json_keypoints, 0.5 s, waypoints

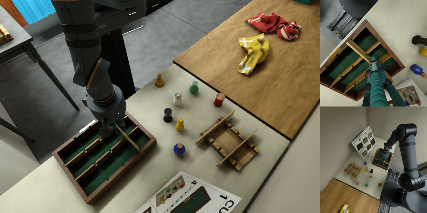R 445 -165 66, -1 0 -100, -15 99 0, 10. Base. Camera 780 -206 672, -45 30 -84, 59 80 -3
{"arm": {"points": [446.0, -165.4, 186.0, 447.4, -180.3, 66.0, 443.0, -150.5, 66.0]}, "base": [0.0, 0.0, 0.000]}

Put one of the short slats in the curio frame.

{"arm": {"points": [445.1, -165.2, 150.6, 446.1, -175.4, 30.7, 443.1, -155.3, 30.6]}, "base": [-0.1, 0.0, 0.000]}
